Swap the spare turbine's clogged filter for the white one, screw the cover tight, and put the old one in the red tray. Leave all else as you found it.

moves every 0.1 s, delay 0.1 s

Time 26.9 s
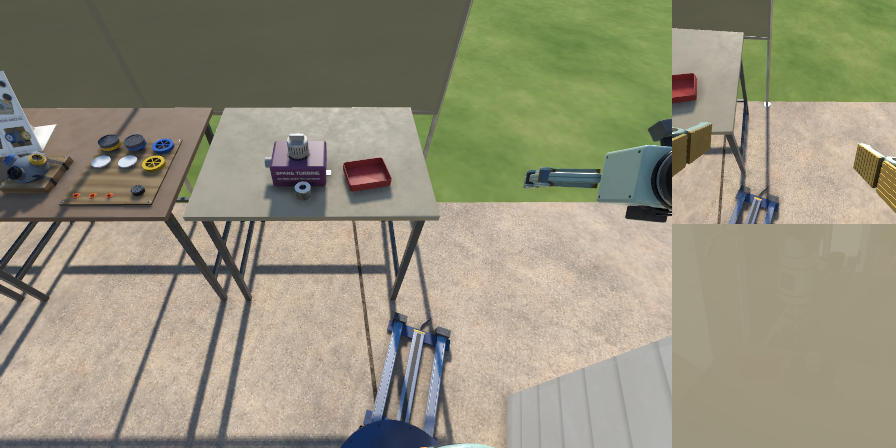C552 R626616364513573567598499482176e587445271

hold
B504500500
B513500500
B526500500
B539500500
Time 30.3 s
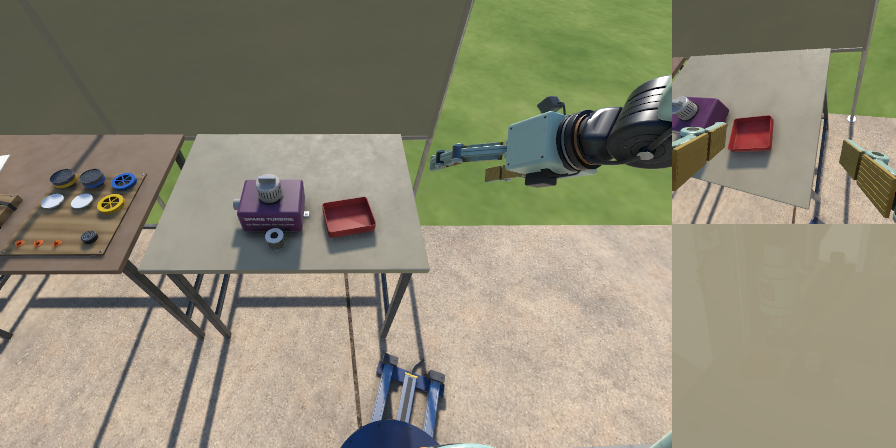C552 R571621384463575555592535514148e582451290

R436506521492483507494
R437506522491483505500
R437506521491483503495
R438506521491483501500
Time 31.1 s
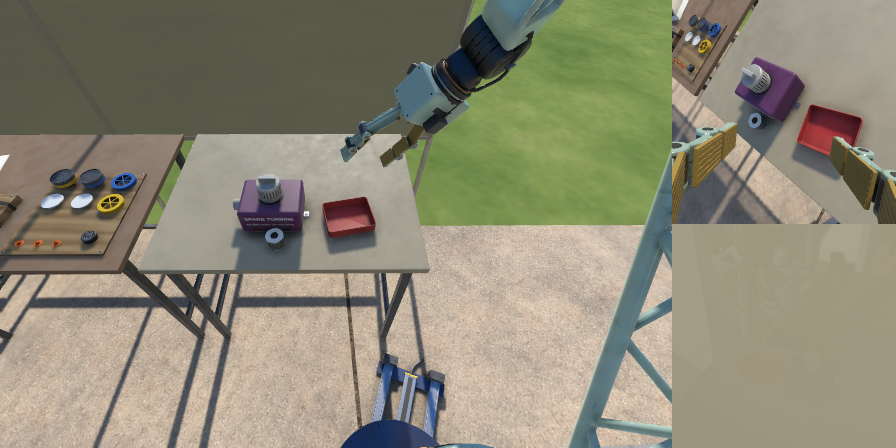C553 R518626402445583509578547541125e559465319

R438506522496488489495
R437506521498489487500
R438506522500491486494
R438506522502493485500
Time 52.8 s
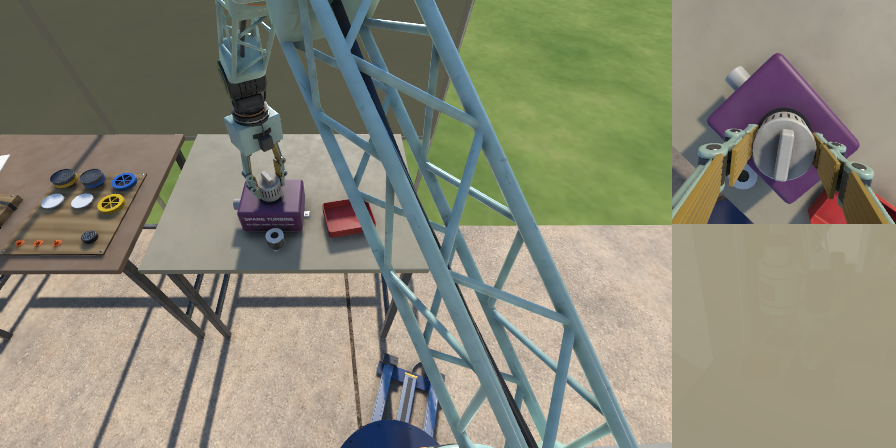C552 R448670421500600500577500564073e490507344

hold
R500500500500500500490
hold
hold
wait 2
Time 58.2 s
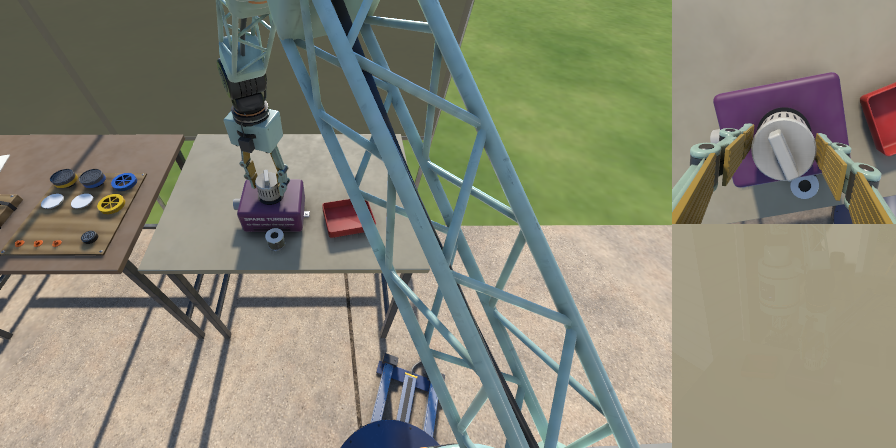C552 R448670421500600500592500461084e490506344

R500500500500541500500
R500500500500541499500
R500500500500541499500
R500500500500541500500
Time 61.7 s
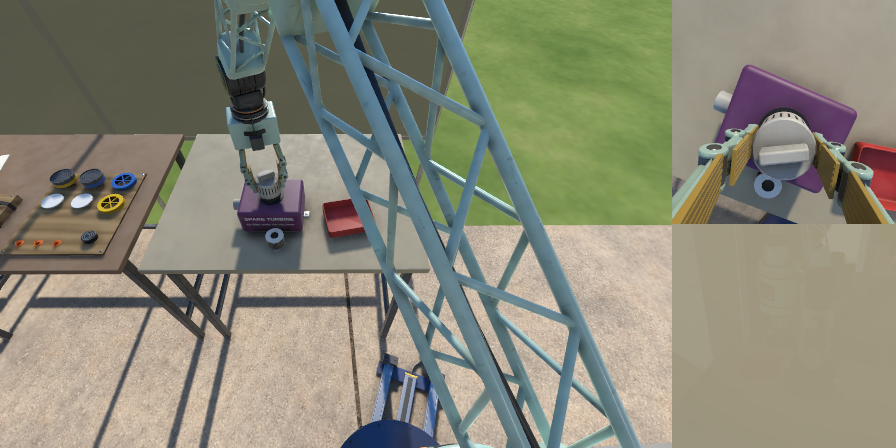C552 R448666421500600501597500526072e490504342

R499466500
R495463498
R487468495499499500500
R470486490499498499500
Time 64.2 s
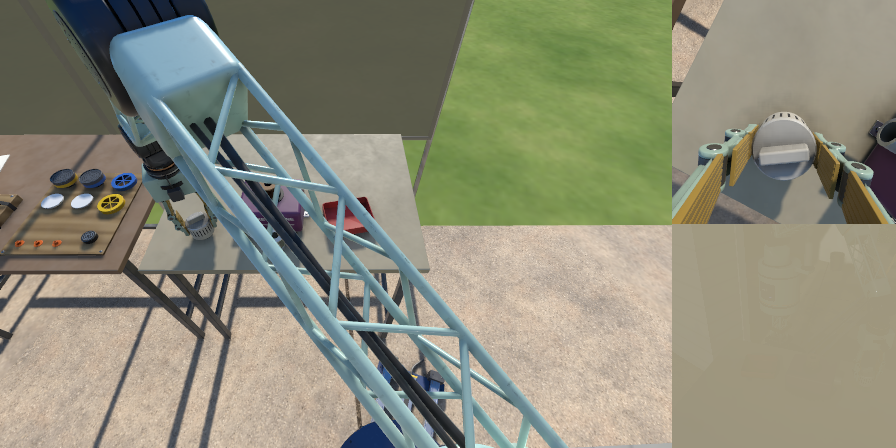C553 R391695401500600500592500539072e452533335

R500507500
hold
hold
R499500500
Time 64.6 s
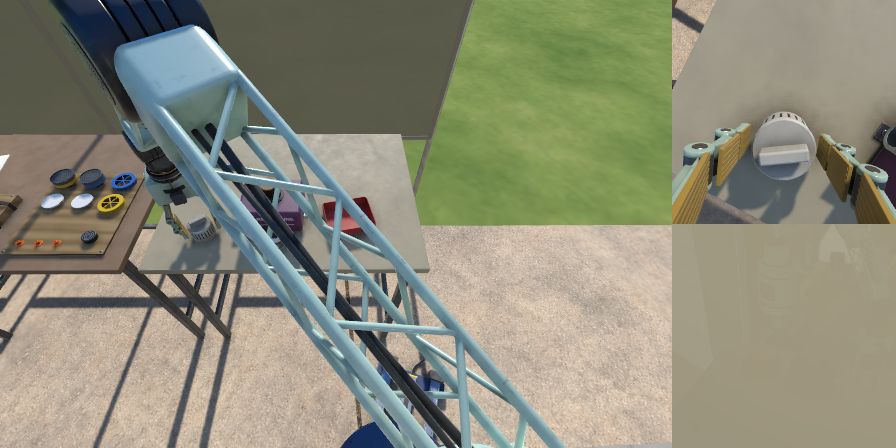C552 R391697401500600500592500539094e451536336

hold
hold
hold
R500495500
R500487500
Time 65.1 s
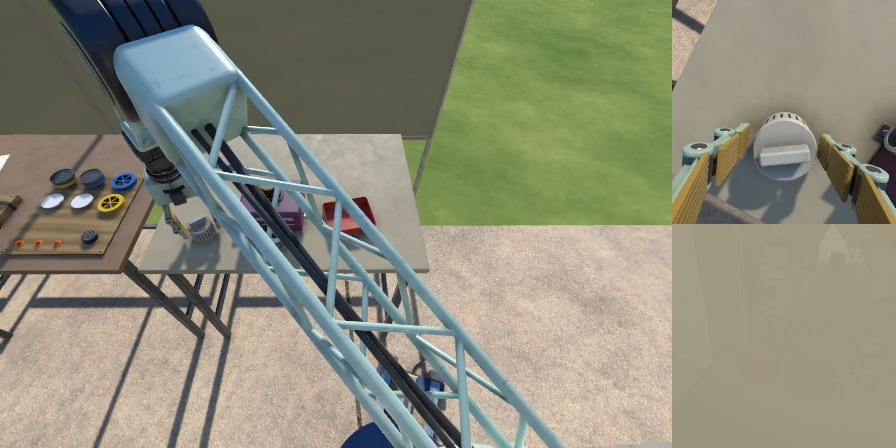C553 R391697401500600500592500539094e451535335

R500475500
R501466500
R505461500501501500500
R509458502504502501500
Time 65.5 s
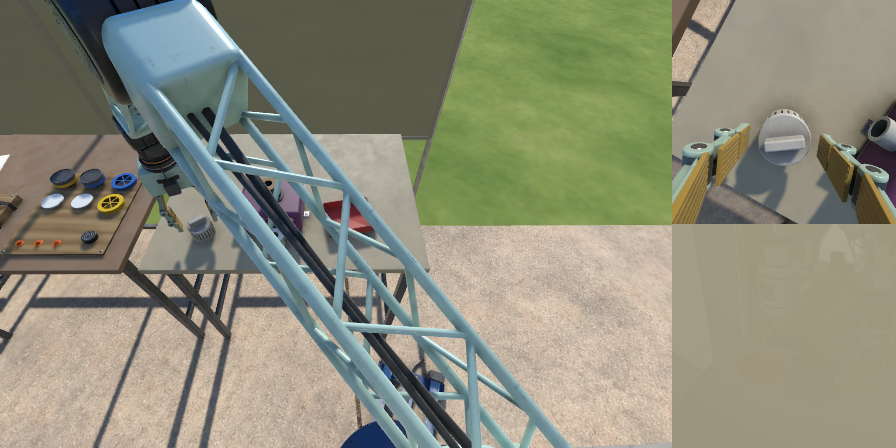C552 R391686401500600501592500539094e453529334

R518459504508503502500
R528462506511504502497
R535471507514506502500
R538479508516506502496
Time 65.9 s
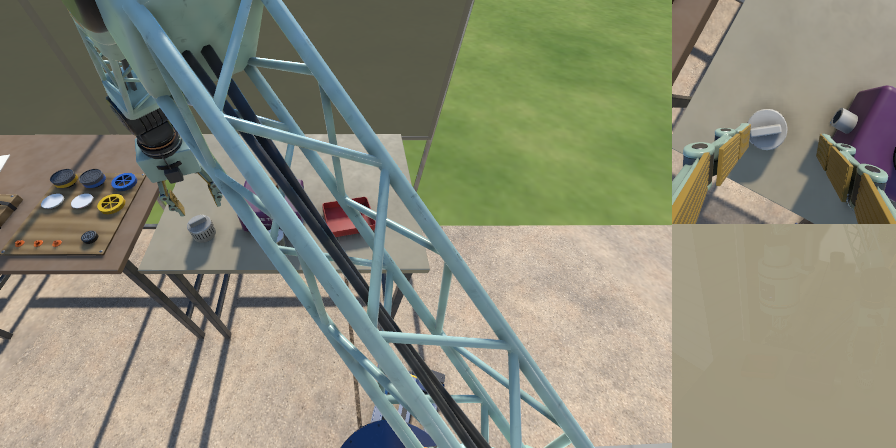C552 R400669403496599514594499534091e461510327

R534487506515505502500
R528490505512505501500
R522493505510504500500
R518494505508503500500
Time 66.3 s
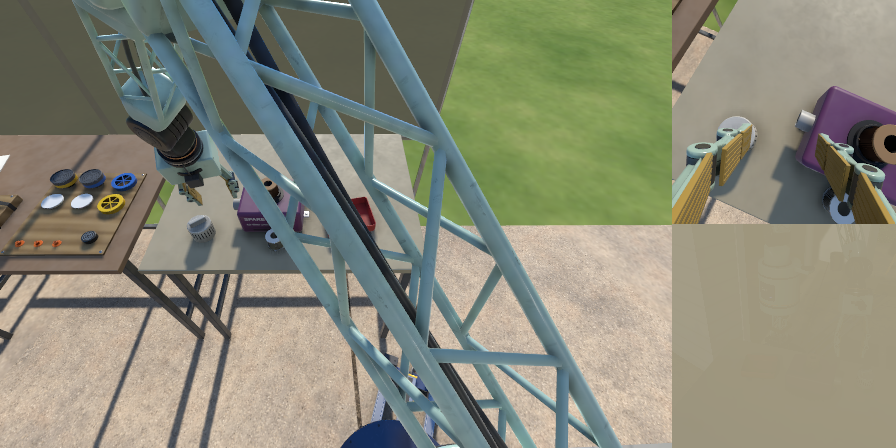C552 R414664405493594534596498527089e470495320

R516495503507503500500
R515496503507503500500
R514496503507503500500
R514495503507503501500
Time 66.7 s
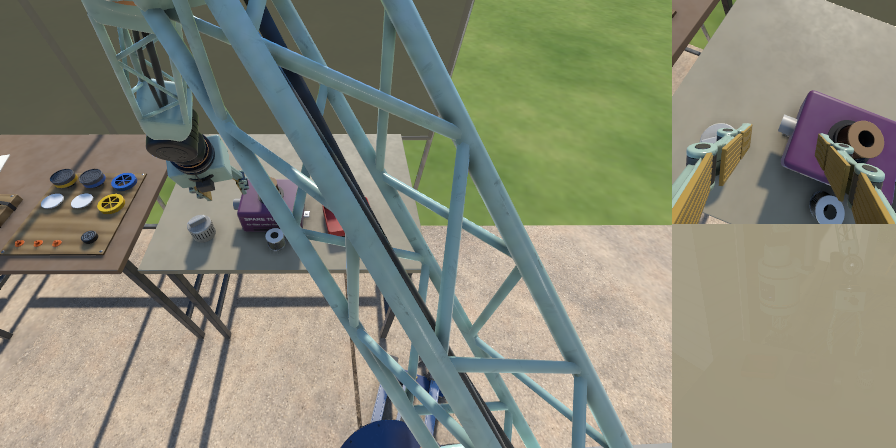C552 R420661406493589544597497523089e473491317

R514496503506503501497
R515496503506503501500
R516495503507503501500
R518494503508503501500
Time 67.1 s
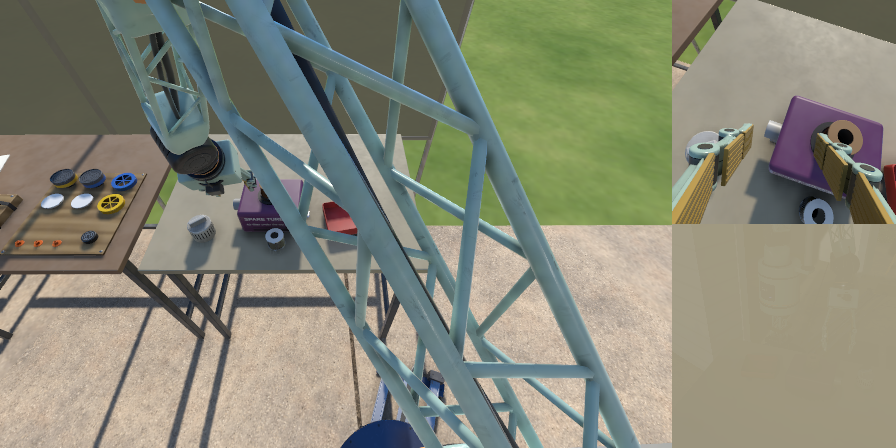C553 R428659408493584553598497518086e475488316

R519493504509503501500
R523492505511504501500
R528491506513505502500
R531491507514506503496
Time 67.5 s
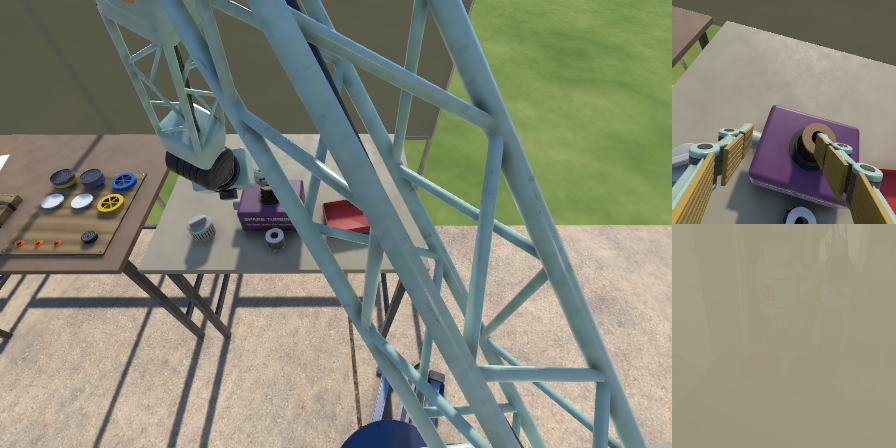C553 R436656409493577564599497514086e476486315

R531498511514506503500
R527507513513505502500
R517512512509503501500
R506511508
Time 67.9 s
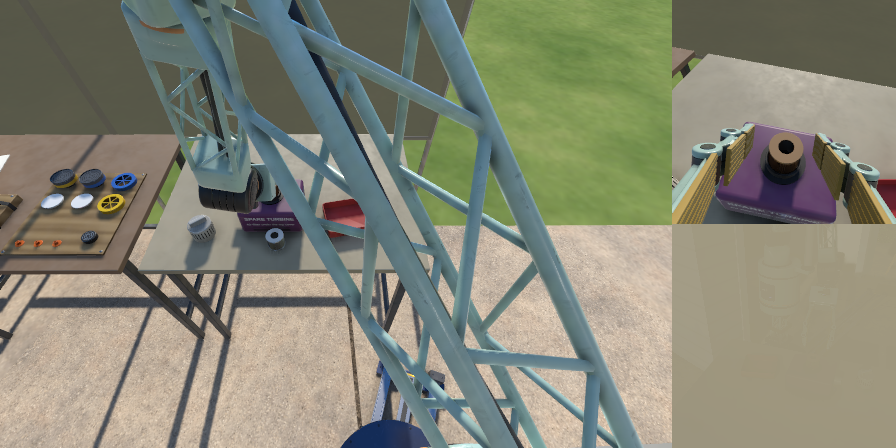C553 R448656413494564577600501507082e477489319

R501506503
hold
hold
hold
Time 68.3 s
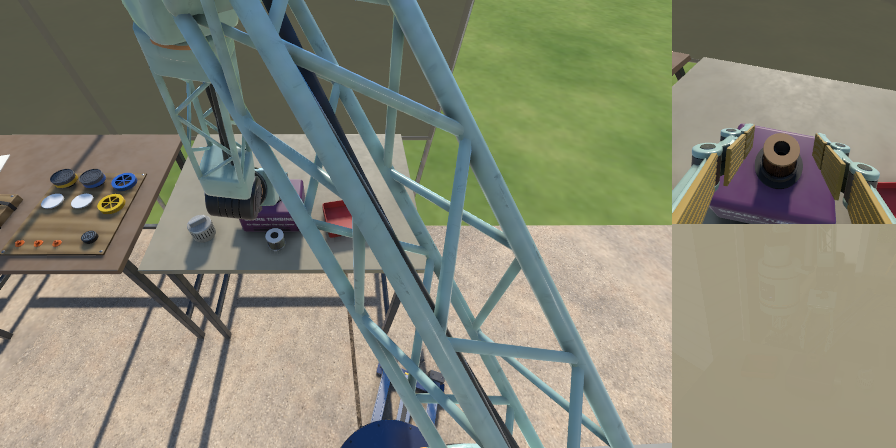C552 R448658415495562578600500506082e475493322

R500506503
R500513505500500500492
R499522509
R499525511500500500488
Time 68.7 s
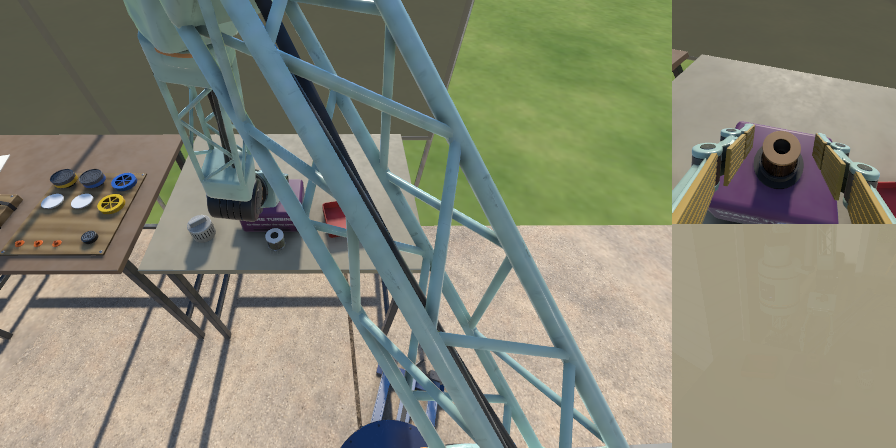C553 R448662416495562578600500506082e474495324

R499522510
R500516507
R500507503
R500502501
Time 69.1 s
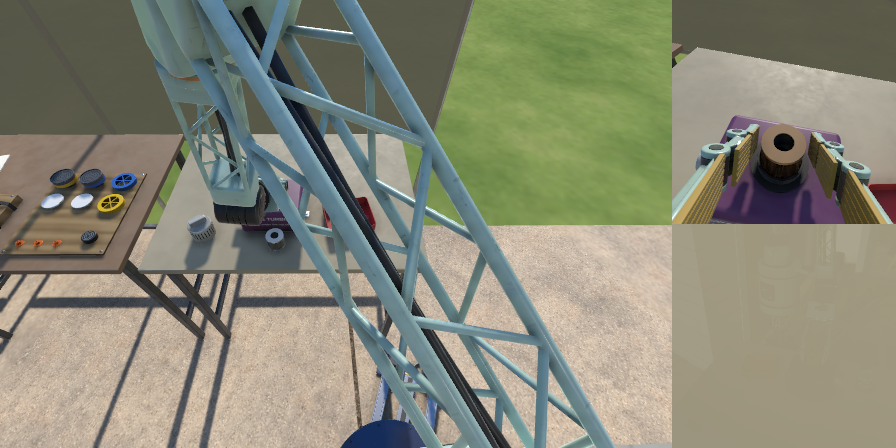C553 R448671420495562578600500506070e471504330

hold
R500500500500500500482
hold
R500500500
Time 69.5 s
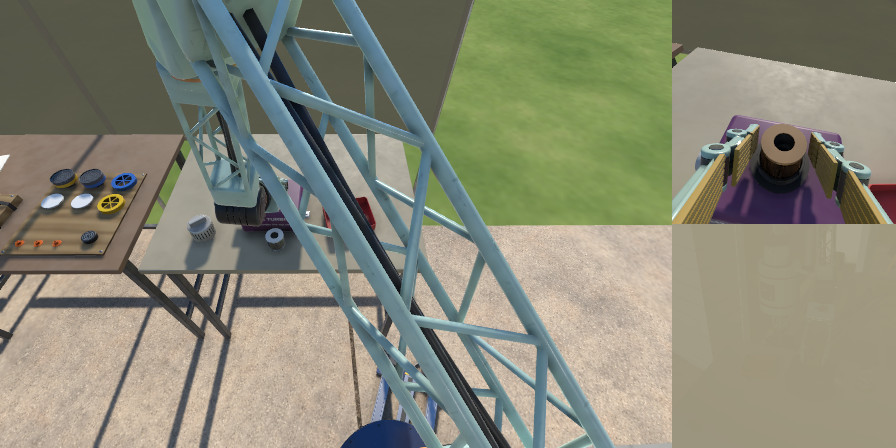C552 R448671420495562578600500506069e471504330

hold
hold
hold
hold
R500500500500500500496
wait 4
R500494500
R500487500
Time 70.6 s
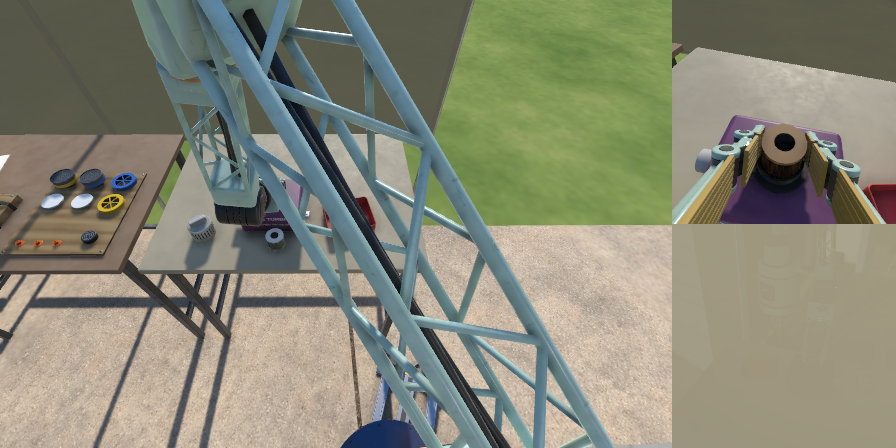C552 R448671420495562578600500506054e471504330

R501476499
R505471498500501500500
R517475493500503500500
R530486487500504500500
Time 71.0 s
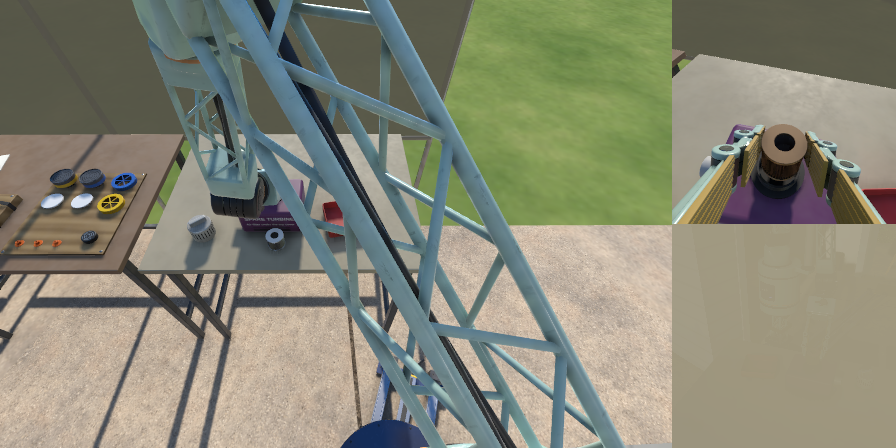C552 R449662420495562578600500506054e475497326

R544500481500506500500
R553510477500508499500
R557516475500509499500
R559517475500509499500
